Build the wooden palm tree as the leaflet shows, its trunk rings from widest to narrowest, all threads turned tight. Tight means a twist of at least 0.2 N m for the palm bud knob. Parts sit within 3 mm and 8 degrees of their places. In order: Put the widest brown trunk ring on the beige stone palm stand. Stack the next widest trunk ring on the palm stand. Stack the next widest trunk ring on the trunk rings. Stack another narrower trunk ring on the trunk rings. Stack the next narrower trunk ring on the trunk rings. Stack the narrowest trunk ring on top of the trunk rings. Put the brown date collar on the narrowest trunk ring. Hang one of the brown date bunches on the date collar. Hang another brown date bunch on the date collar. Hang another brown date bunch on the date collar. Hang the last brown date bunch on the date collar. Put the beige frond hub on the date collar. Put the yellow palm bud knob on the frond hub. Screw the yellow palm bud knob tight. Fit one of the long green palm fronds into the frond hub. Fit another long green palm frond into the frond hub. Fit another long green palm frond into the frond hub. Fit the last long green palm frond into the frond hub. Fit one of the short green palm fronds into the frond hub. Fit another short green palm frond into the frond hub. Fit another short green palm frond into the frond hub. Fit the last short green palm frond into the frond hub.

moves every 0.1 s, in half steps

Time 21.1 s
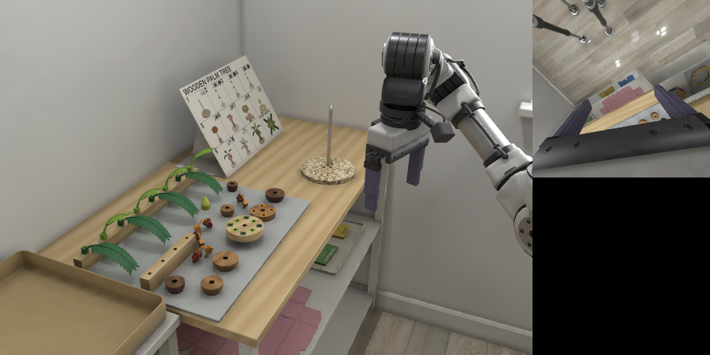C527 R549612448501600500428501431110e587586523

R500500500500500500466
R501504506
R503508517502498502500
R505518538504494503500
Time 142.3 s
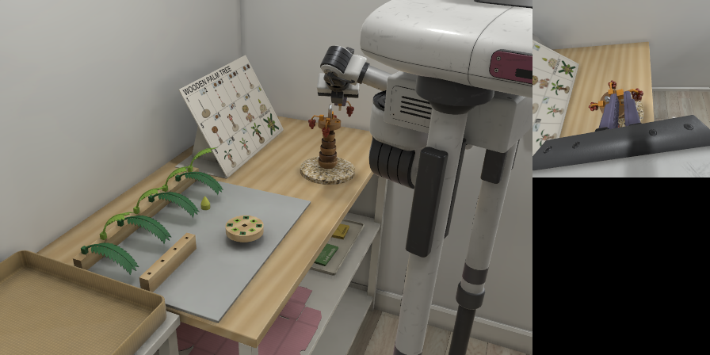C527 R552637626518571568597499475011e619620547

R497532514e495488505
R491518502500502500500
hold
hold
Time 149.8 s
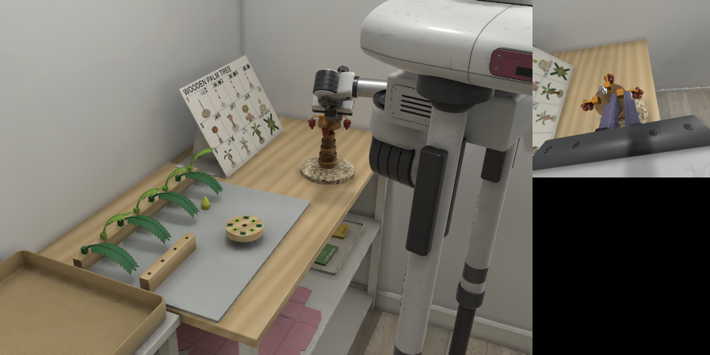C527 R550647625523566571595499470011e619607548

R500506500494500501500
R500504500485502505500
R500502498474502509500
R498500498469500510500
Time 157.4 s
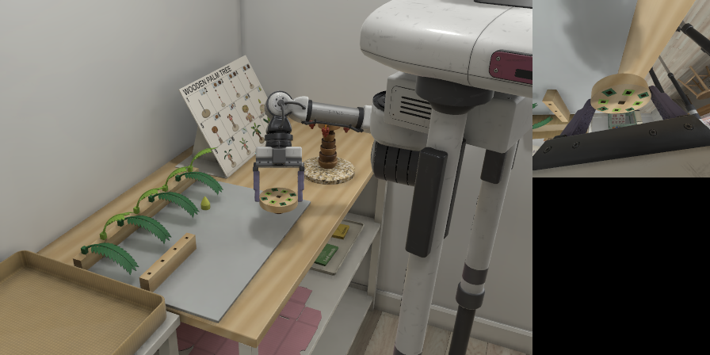C527 R507665537501585448600501504093e594629560

R605458545500446498500e547388499
R596454560500444498500e535368499
R588452571500444498500e524364493
R580450577500446498500e511368488
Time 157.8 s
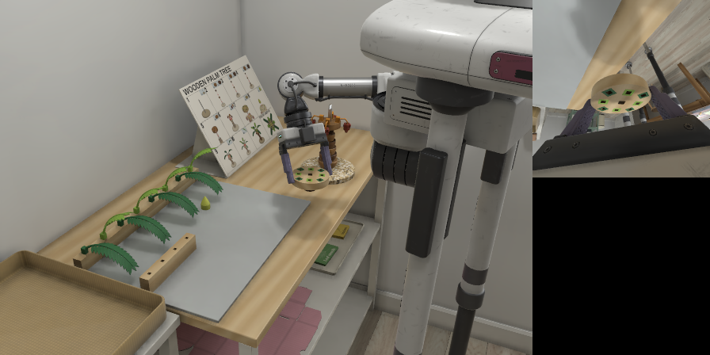C527 R527656549522585452591500542093e601605560

R575450584500448500500e502374482
R568450589500448500500e492384480
R563450592500448498500e489414482
R557448595500448498500e483430484
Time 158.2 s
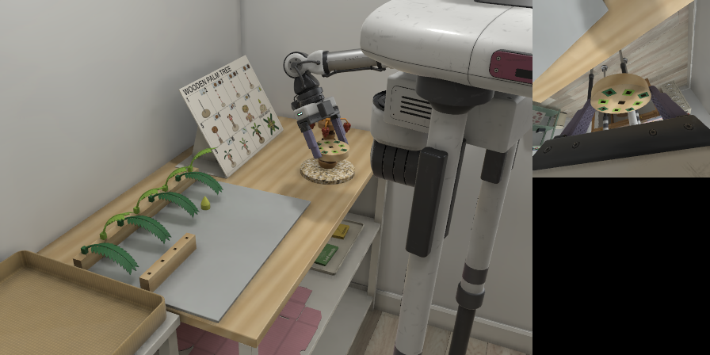C527 R541645568538585463570500571093e601582556

R549450600500446500500e486452489
R542450604502446500500
R534452607502446500500
R523454609500444498500
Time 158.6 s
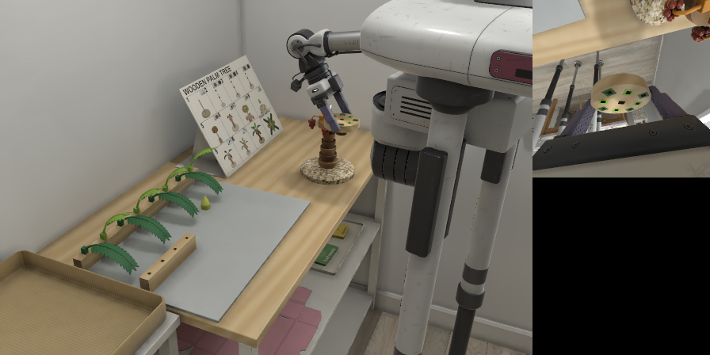C527 R549635589548585479539501592093e598575555

R512454613500444498500
R502456615502444498500
R493458617502444500500
R484464613502446500500
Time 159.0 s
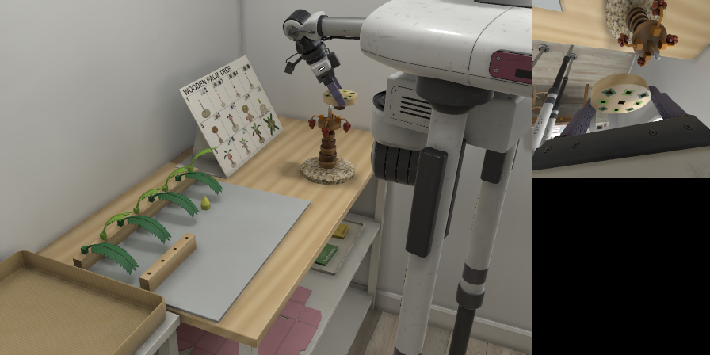C527 R550626612553585499500501600093e591573557

R477468606502452500500
R477476585502460500500
R482484560502472500500
R487492534502484500500
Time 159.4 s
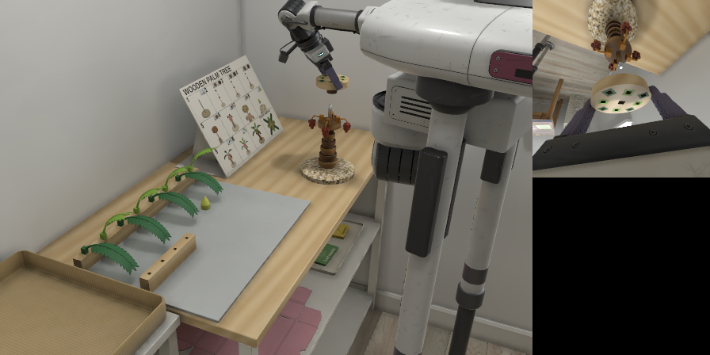C527 R546621628551585512476500597093e583573559

hold
R497502504500498500500
hold
hold
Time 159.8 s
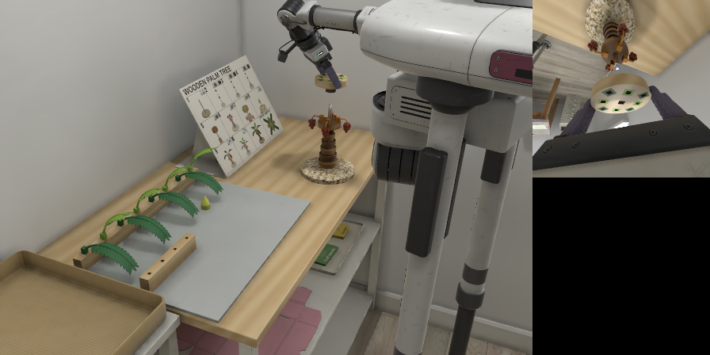C527 R546621629551585513475500597093e582573560

R500514500
R500528500
R502544500
R502552502
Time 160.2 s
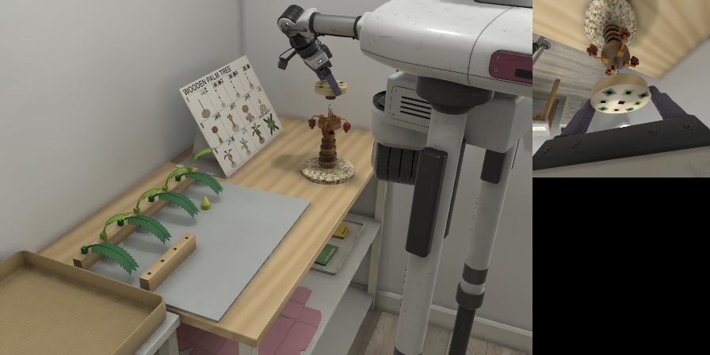C527 R546628629551585513475500597093e582575560

R502548502
R500538500
R500528500
R500524500
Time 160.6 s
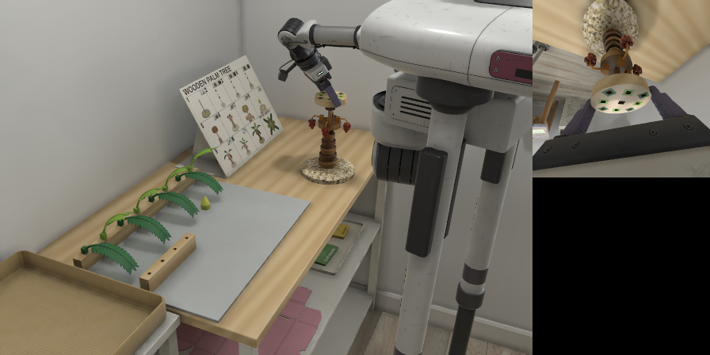C527 R546635629551585513475500597093e583579562

R500514500
hold
hold
R500506500
R498516500
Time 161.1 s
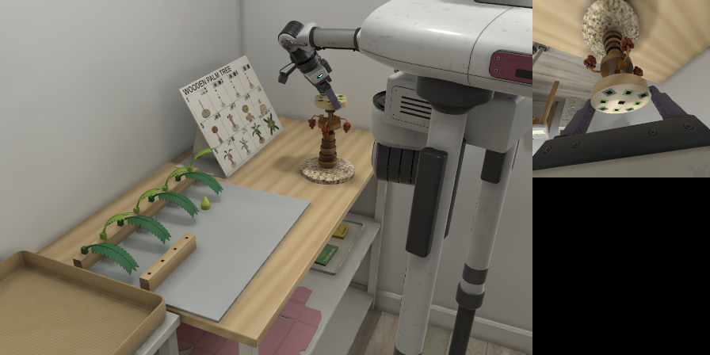C527 R546637629551585513475500597093e583580562

R498530500
R498534500
R498530500
R498522500500500500515
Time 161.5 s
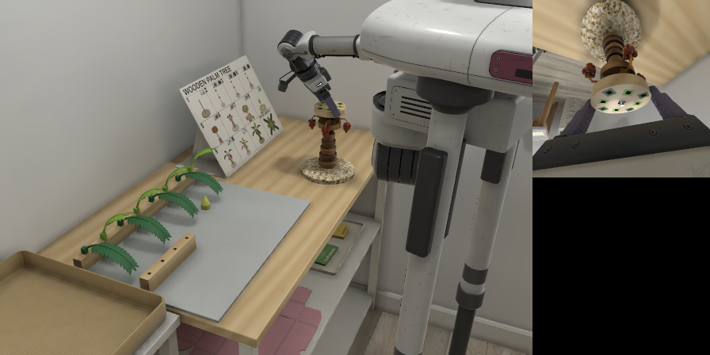C527 R546643629551585513475500597093e584583563

hold
R498504500
hold
hold
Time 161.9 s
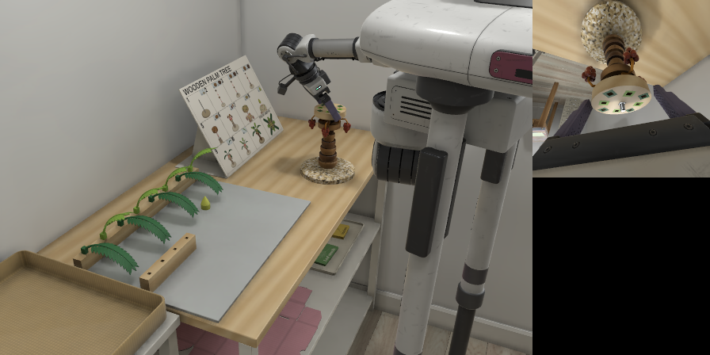C527 R546645629551585513475500597108e583584563

hold
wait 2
R493490496
R483480495
R462464486500496502500
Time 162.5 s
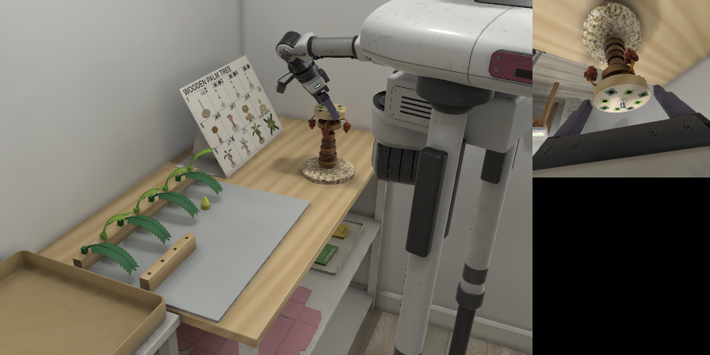C527 R544643628551585513475500597108e582583563

R443460478500490502460
R427482465499476504460
R418516453497460505460
R415538444497450505460
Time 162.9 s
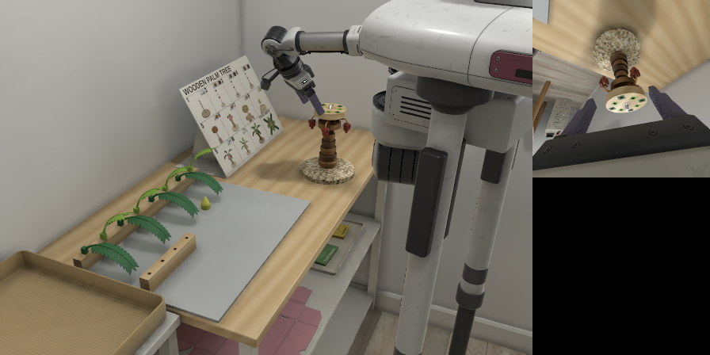C527 R530639622546587520459500591085e579580563

R416544442495448505460
R416544442495448507473e496522507
R416546442495448507500
R416548440493448507500
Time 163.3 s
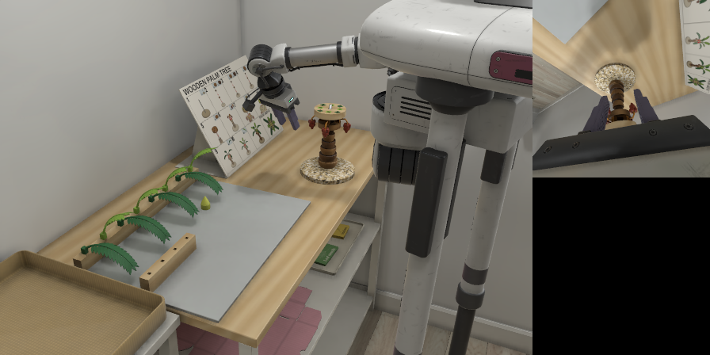C527 R515647611534589531432500573044e579583564

R414546440493448505500
R414546440493448505500
R416546438493448505500
R416546438491448504500
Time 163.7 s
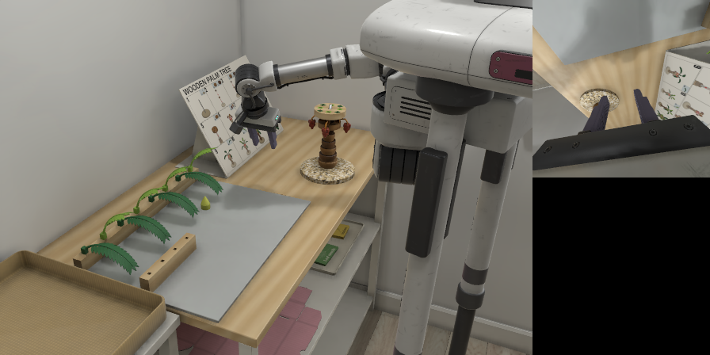C527 R495658598516592537408500539044e573588566

R416546438491448502500
R414544438491448502500
R415544436492448500500e455536509
R417544435492448500500
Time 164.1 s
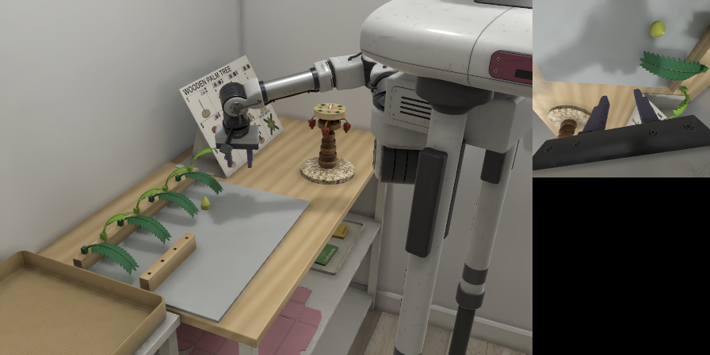C527 R477667585501594534400501502044e565594568

R419546437492448500500
R424542440492452498500
R431536447494458499500
R451528460496468499500
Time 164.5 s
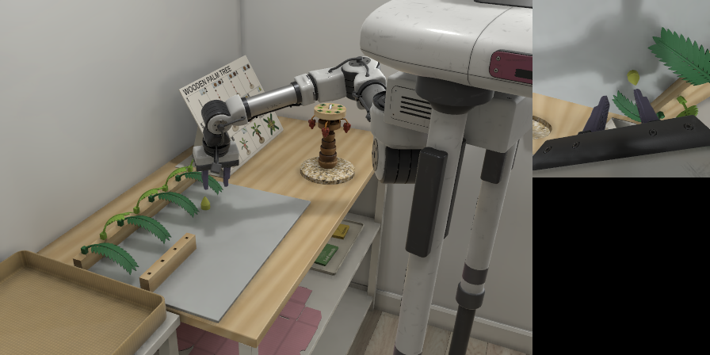C527 R462676572491596528405501468044e553600569

R470518476496480499500
R486508489
hold
hold
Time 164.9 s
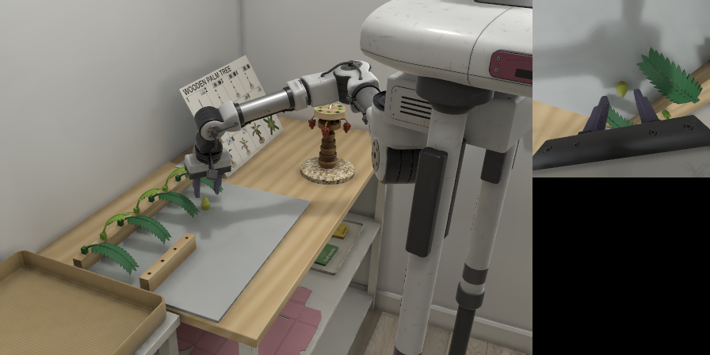C527 R457678569489596525408500460044e550602569

hold
R497510504500498500500
R495522507
R493542513
R493554517
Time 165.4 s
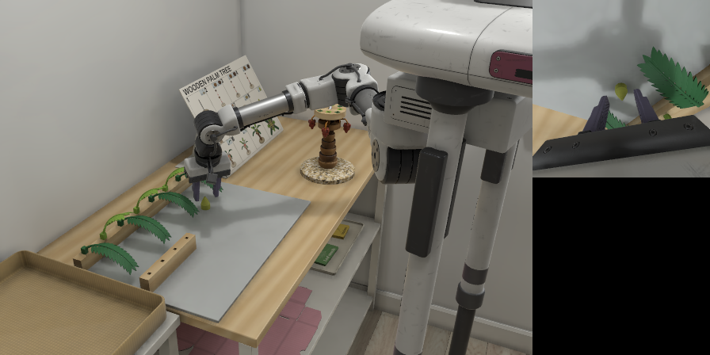C527 R456683571489596525409500459044e549604569

R493550515
R494534509
R497516504
hold
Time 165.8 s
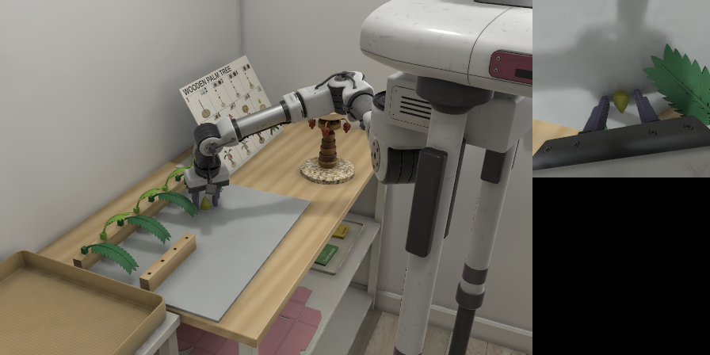C527 R455691573489596525409500459044e547608568

hold
R500500500500500500460
R500500500500500500460
R500500500500500500460
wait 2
R500500500500500500467
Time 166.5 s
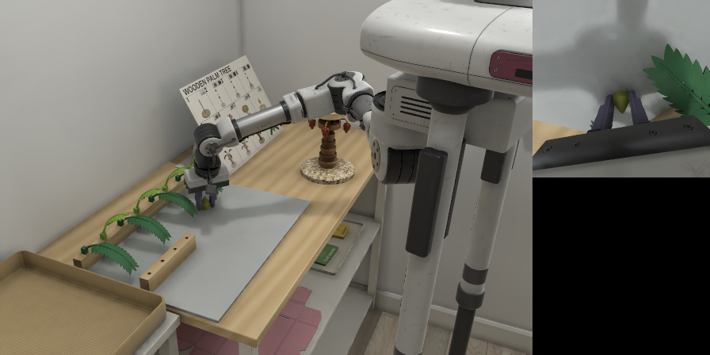C527 R455691573489596525409500459025e547608568

hold
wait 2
R505498497
R507492495
R505474495
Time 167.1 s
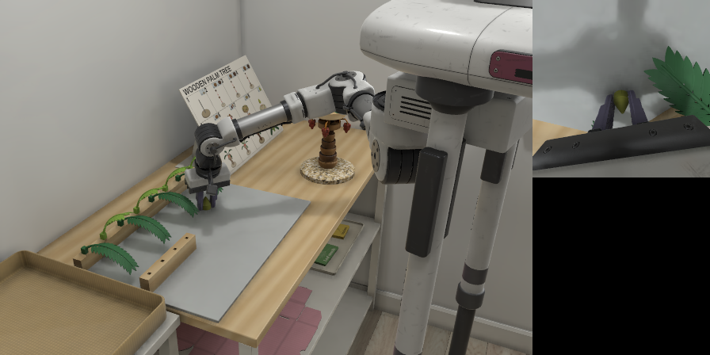C527 R456690572489596525409500459025e548608569

R505452497e516478501
R526432501e536468503
R554422507
R580422510
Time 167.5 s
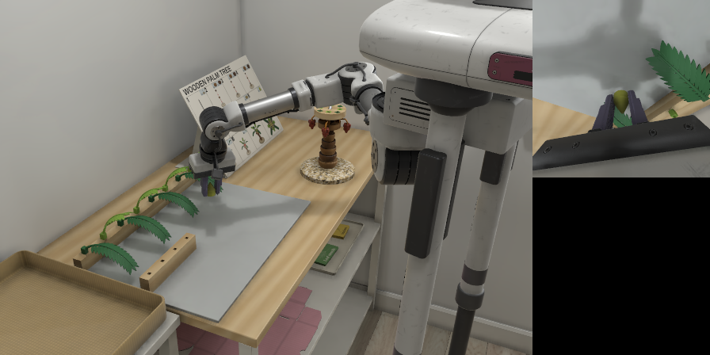C527 R461677572489596525409500459025e555601569

R596438511500500500500
R600444522
R600446530
R598446540
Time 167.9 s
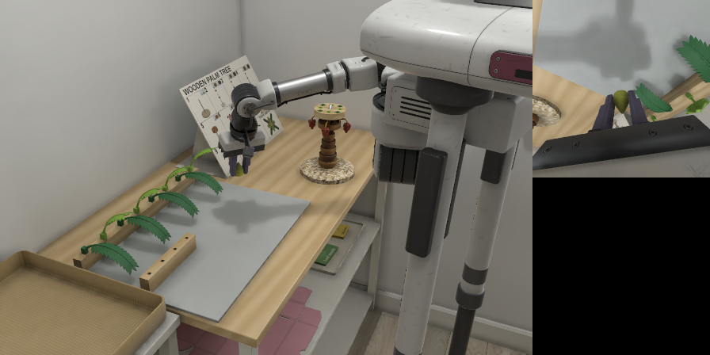C527 R479666575488596525409500459025e577592567

R597448546
R596450552
R595450556e589486463
R593450557
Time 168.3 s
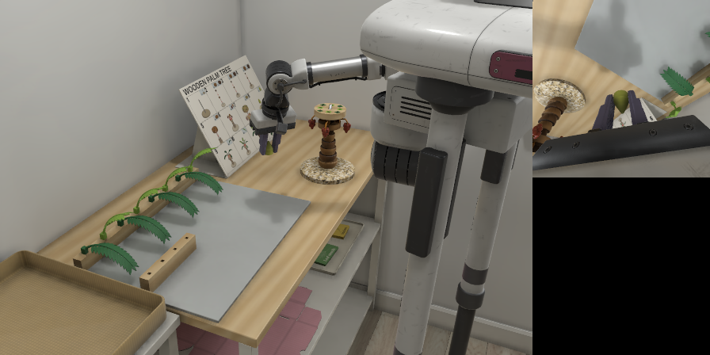C527 R501654586488596525409500459025e597587559

R590452561
R587454564
R586456568
R584456572
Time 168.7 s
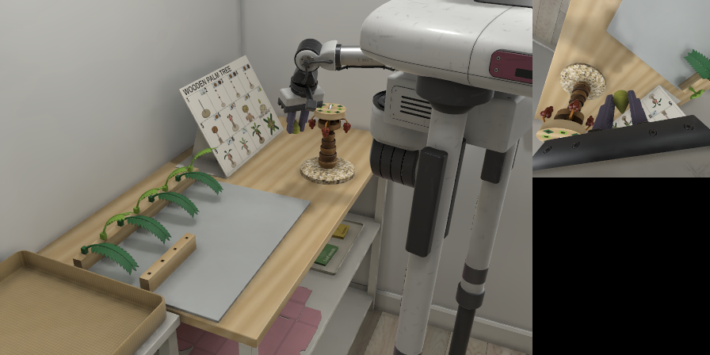C527 R517645597488596525409499459025e610585551

R581458575
R578460581
R573464586
R564468586
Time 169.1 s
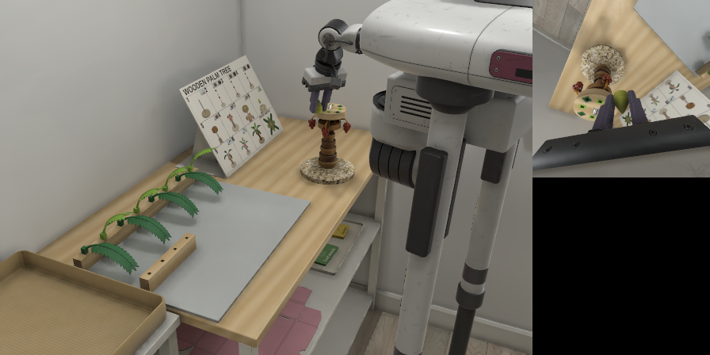C527 R536636615488596525409499459025e615585548

R553472580
R539480561
R525488540
R511494518
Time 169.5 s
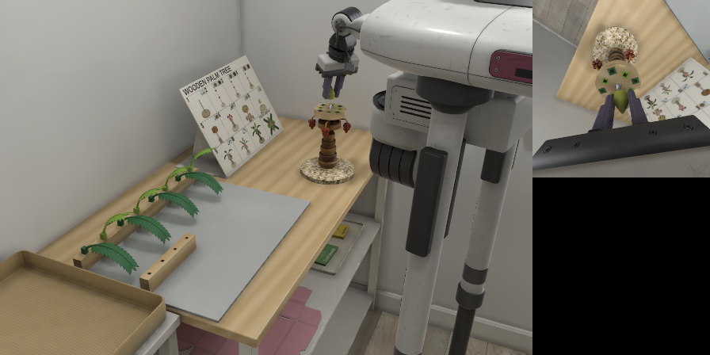C527 R545632628488596525409499459025e613586549

hold
hold
hold
hold
R498512500
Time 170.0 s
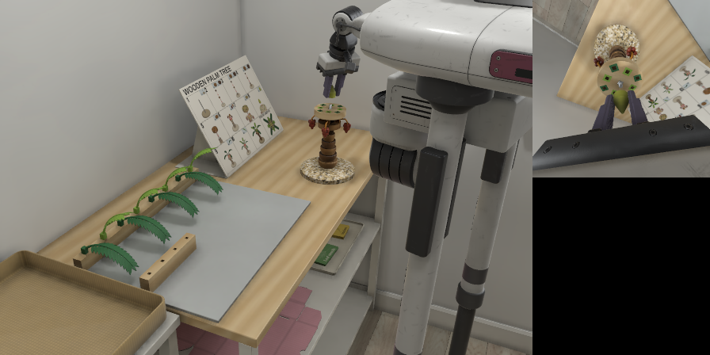C527 R545631629488596525409500459025e613586549

R498524498
R498532498
R500530500
R500526500
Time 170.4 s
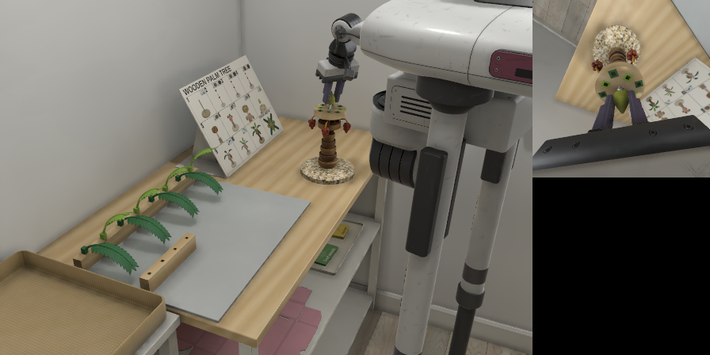C527 R545636629488596525409500459025e614588550

R500520500
R500510500
hold
hold
R500504498500500498513
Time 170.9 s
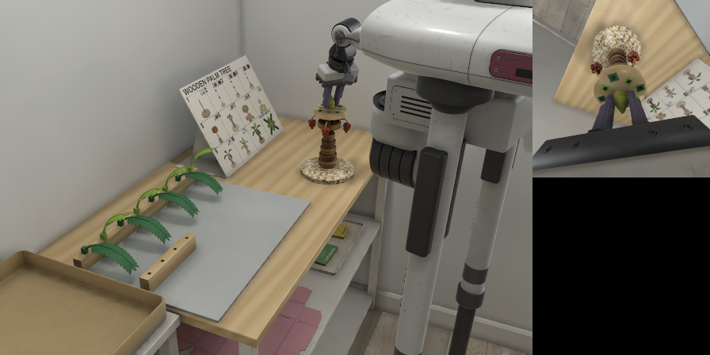C527 R545639629488596525409500459025e614589550

hold
hold
hold
hold
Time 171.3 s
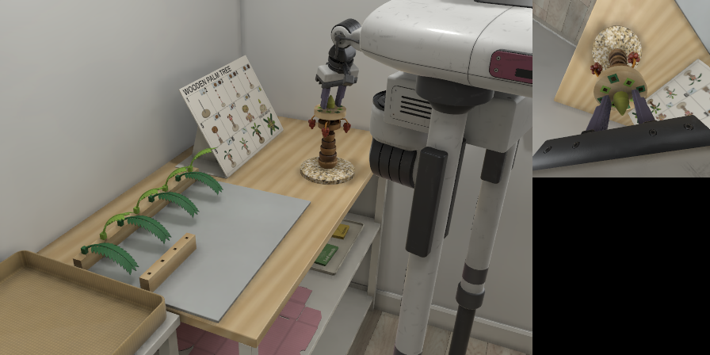C527 R545640629489596525409500459037e614589550

hold
R500498500498500500500
R500498500494500499500
R500500502489500496500
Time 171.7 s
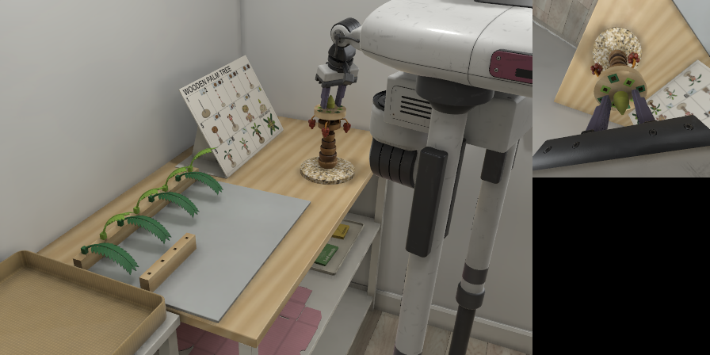C527 R545639629489597524409500459038e613589550

R500502502482500490500
R500502500476500487500
R500500500472500488500
R500500500476500489500
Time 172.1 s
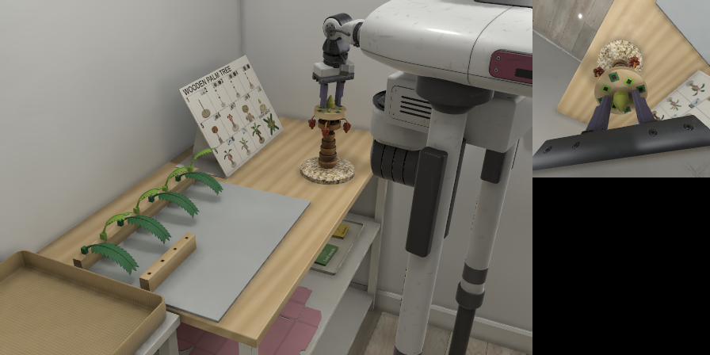C527 R545640629497600505409500459038e605588556

R500500500483500493500
hold
R500498498
hold
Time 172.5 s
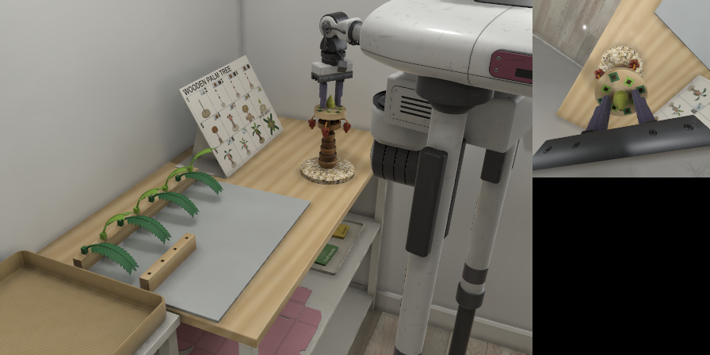C527 R545639629499600500409500459038e600587558

R500500500500500500462
hold
hold
hold
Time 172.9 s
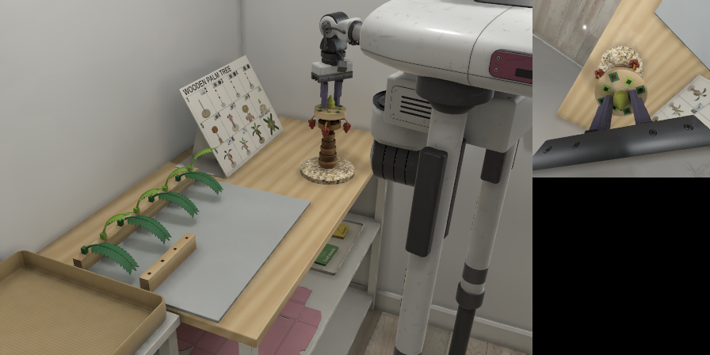C527 R545640629500600500409500459025e600587558

hold
hold
R500500500500524500500
R500500500500566500500
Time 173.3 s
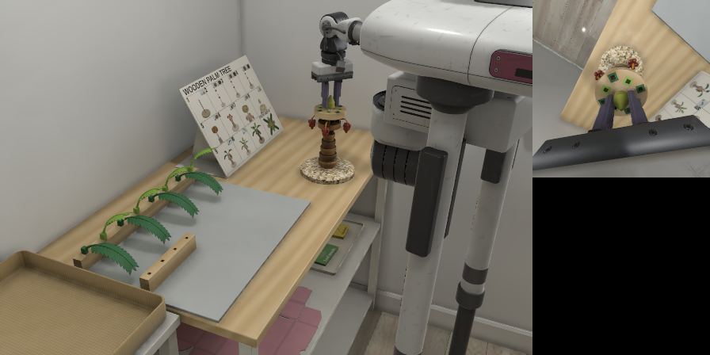C527 R545640629500600500405500470025e600587558

R500500500500598500500
R498500500500610500500
R498500500500610502500
R500500500500610502500
